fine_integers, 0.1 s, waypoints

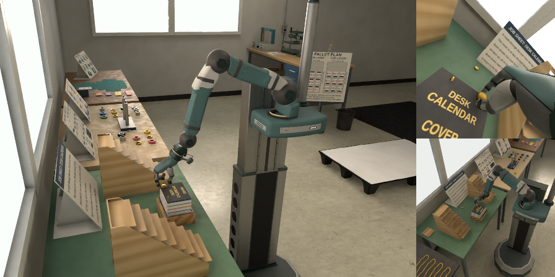R 30 -550 960, 0 0 -100, -8 -100 0, 10, tips 16 29 124, 16 63 126, 7 45 70. Base. Camera 1361 -819 1750, -87 31 -38, 33 94 2
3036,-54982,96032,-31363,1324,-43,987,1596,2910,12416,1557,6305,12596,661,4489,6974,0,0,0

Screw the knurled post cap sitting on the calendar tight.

3060,-54976,96126,-31352,1346,-25,1545,1796,2510,12416,1457,6805,12596,660,4482,6889,2,0,2
